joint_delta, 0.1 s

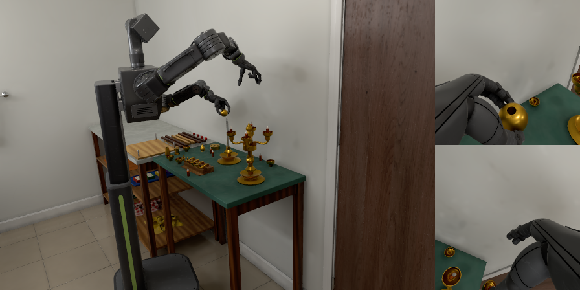R joints 127 32 -113 100 -94 68 -110, 561 -93 482, 0 0 -100, 100 0 0, 81, tips 13 -11 103, 20 89 104, 5 90 105, -8 34 56, -18 33 50. L joints 30 49 -33 125 47 -67 67, 499 134 306, 4 -55 -83, -100 -8 1, 35, tips 12 -15 104, 20 -63 106, 5 -63 105, -8 -36 47, -18 -35 43. Torso joints 860. Base. Camera -88 -1663 695, 27 92 -29, 95 -30 -6

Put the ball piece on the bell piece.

R500500499501499500501500t500500500i500500500m500500500r500500500l500500500 L500528513435548547435485t501482496i499509498m500509497r500501501l500501501 T501 B500500500
